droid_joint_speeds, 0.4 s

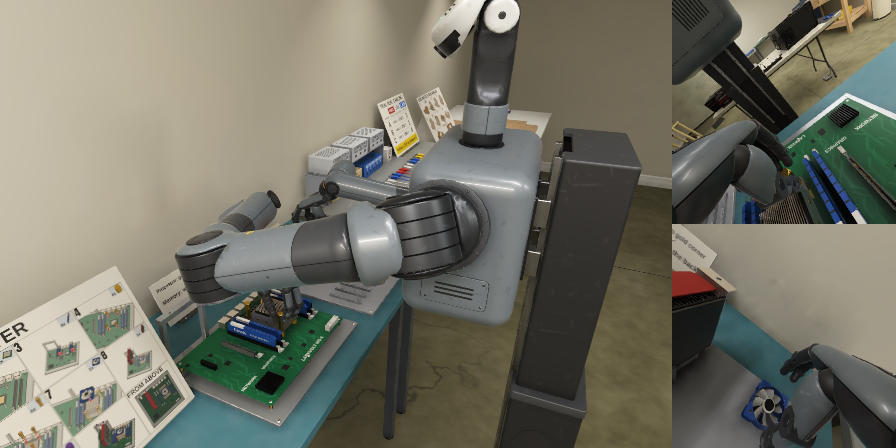R joints 7 43 -3 95 37 -61 11, 584 -442 54, 0 1 -100, 100 -5 0, 76, tips 17 0 123, 28 93 125, 6 93 124, -13 41 67. L joints 70 30 -76 91 109 -96 -110, 430 10 80, 0 1 -100, 100 -6 0, 15, tips 21 -32 123, 25 -63 124, 6 -63 124, -14 -43 56. Torso joints 711. Base. Camera -33 741 702, 37 -83 -43, -91 -41 0

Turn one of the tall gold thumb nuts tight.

[0.00, 0.00, 0.01, 0.00, 0.01, 0.00, 0.00, 0.21, 0.000, 0.000, 0.000, 0.000, 0.000, 0.000, 0.000, 0.000, 0.000, 0.000, 0.000, 0.000, -0.28, 0.63, 0.12, 0.61, -0.07, 1.14, 1.57, 0.83, -0.009, 0.003, 0.000, 0.000, 0.000, 0.000, 0.000, 0.000, 0.000, 0.000, 0.006, 0.021, -0.003, 0.000, 0.000, 0.000]
